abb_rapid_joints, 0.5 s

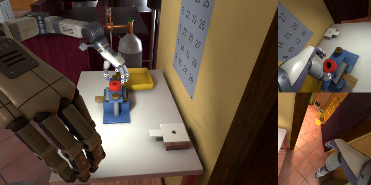R joints 97 13 -57 79 55 -106 52, 624 -35 399, 0 0 -100, 100 0 0, 96, tips 15 -12 123, 21 106 124, 4 106 125, -13 107 122, -28 104 102. L joints 101 108 -100 117 80 -55 12, 409 506 153, 0 0 -100, -100 0 0, 65, tips 15 -7 125, 23 -87 125, 6 -87 125, -10 -40 66, -21 -39 60. Torso joints 638. Base. Camera 785 -161 598, -30 77 -56, 92 38 3
T_ROB_R: MoveAbsJ [96.7,12.8,-56.7,78.5,54.6,-106.0,51.7], vmax, fine, tool0;
T_ROB_R: g_MoveTo 96.0;
T_ROB_R: Set_thumb [15.0,-12.0,123.1];
T_ROB_R: Set_index [21.1,105.6,124.2];
T_ROB_R: Set_middle [4.0,106.3,125.3];
T_ROB_R: Set_ring [-12.5,106.7,121.6];
T_ROB_R: Set_little [-28.1,104.4,102.2];
T_ROB_L: MoveAbsJ [101.2,108.2,-100.2,117.4,80.2,-55.4,11.6], vmax, fine, tool0;
T_ROB_L: g_MoveTo 65.3;
T_ROB_L: Set_thumb [15.4,-6.8,124.8];
T_ROB_L: Set_index [23.5,-87.2,124.9];
T_ROB_L: Set_middle [5.9,-87.1,125.4];
T_ROB_L: Set_ring [-9.8,-40.1,66.2];
T_ROB_L: Set_little [-21.5,-38.9,59.5];
Set_torso [638.1];
Set_base [0.0,0.0,0.0];

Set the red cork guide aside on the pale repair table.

T_ROB_L: MoveAbsJ [100.1,108.1,-101.8,117.2,79.2,-53.0,11.9], vmax, fine, tool0;
T_ROB_L: g_MoveTo 65.4;
T_ROB_L: Set_thumb [15.4,-7.2,124.7];
T_ROB_L: Set_index [23.5,-88.0,125.4];
T_ROB_L: Set_middle [5.8,-87.2,125.4];
T_ROB_L: Set_ring [-10.7,-40.2,66.3];
T_ROB_L: Set_little [-21.4,-38.9,59.8];
Set_base [-0.2,-0.1,0.0];
